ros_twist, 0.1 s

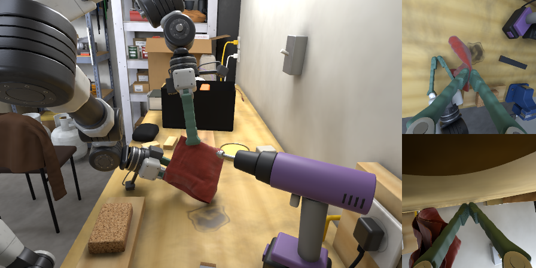R 660 82 912, 87 25 -42, -28 96 -1, 0. L 656 17 1053, 14 -32 -94, -2 -95 32, 2. Camera 662 -543 1309, 2 92 -39, 100 -2 2

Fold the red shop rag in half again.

right_twist: {linear: {x: 0.000, y: 0.000, z: 0.000}, angular: {x: 0.00, y: 0.00, z: 0.00}}
right_gripper: {position: 0.000}
left_twist: {linear: {x: 0.009, y: 0.062, z: -0.010}, angular: {x: 0.00, y: 0.00, z: 0.00}}
left_gripper: {position: 0.000}
